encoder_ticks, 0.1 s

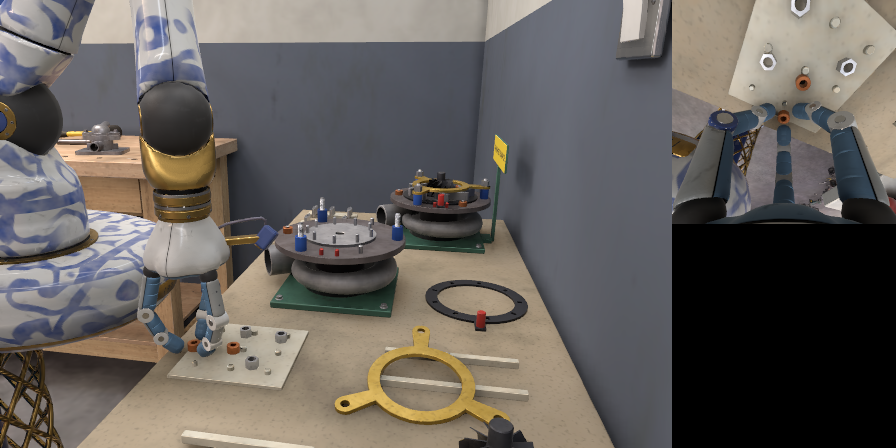R joints -21 24 -40 144 42 23 34, 322 -76 20, 0 1 -100, -2 -100 -1, 23, tips 0 -20 146, 17 10 147, -17 10 146. Torso joints 522. Base. Camera 580 -574 317, -17 94 -28, 98 18 1
1814,2320,1592,3686,2531,2313,2434,23,0,-20,146,17,10,147,-17,10,146,522,0,0,2048

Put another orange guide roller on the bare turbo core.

1815,2319,1593,3686,2533,2312,2433,22,0,-18,146,15,8,147,-15,9,146,522,0,0,2048
